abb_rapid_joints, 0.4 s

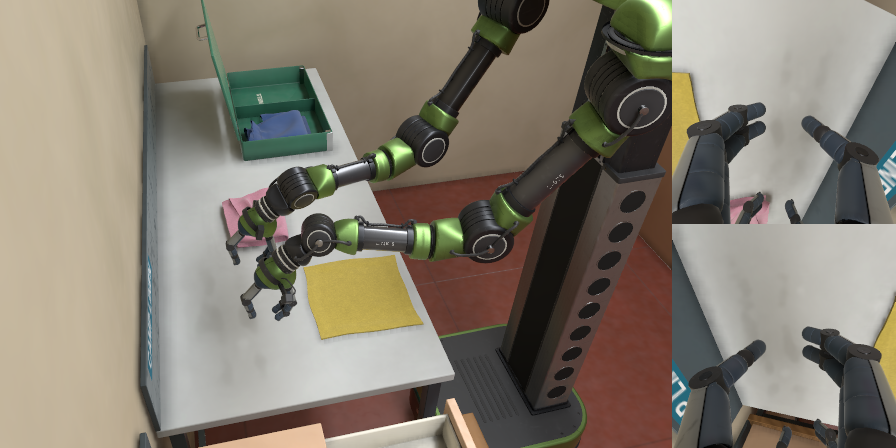R joints -16 30 64 -21 -41 -154, 751 -72 915, 26 0 -97, -97 3 -26, 40, tips 0 -29 146, 12 28 146, -12 28 146. L joints -13 26 69 -20 -44 -154, 738 102 915, 25 0 -97, 96 8 25, 39, tips 0 28 146, 12 -28 147, -12 -28 147. Torso joints 698. Base. Camera 814 1033 1953, -19 -74 -65, -97 24 1
T_ROB_R: MoveAbsJ [-15.7,29.6,63.8,-21.1,-41.3,-153.6], vmax, fine, tool0;
T_ROB_R: g_MoveTo 39.6;
T_ROB_R: Set_thumb [0.0,-28.8,145.7];
T_ROB_R: Set_index [11.5,27.9,146.4];
T_ROB_R: Set_middle [-11.5,27.8,146.4];
T_ROB_L: MoveAbsJ [-12.9,26.1,69.4,-19.7,-43.5,-154.2], vmax, fine, tool0;
T_ROB_L: g_MoveTo 39.3;
T_ROB_L: Set_thumb [0.0,28.5,145.9];
T_ROB_L: Set_index [11.5,-28.2,146.7];
T_ROB_L: Set_middle [-11.5,-27.7,146.7];
Set_torso [697.6];
Set_base [0.0,0.0,0.0];

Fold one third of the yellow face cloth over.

T_ROB_R: MoveAbsJ [-15.7,28.4,66.2,-20.0,-43.5,-154.9], vmax, fine, tool0;
T_ROB_R: g_MoveTo 39.7;
T_ROB_R: Set_thumb [0.0,-29.0,145.7];
T_ROB_R: Set_index [11.5,28.0,146.3];
T_ROB_R: Set_middle [-11.5,27.9,146.3];
T_ROB_L: MoveAbsJ [-13.1,25.1,71.4,-18.8,-45.5,-154.8], vmax, fine, tool0;
T_ROB_L: g_MoveTo 39.4;
T_ROB_L: Set_thumb [0.0,28.7,145.9];
T_ROB_L: Set_index [11.5,-28.4,146.8];
T_ROB_L: Set_middle [-11.5,-27.5,146.6];
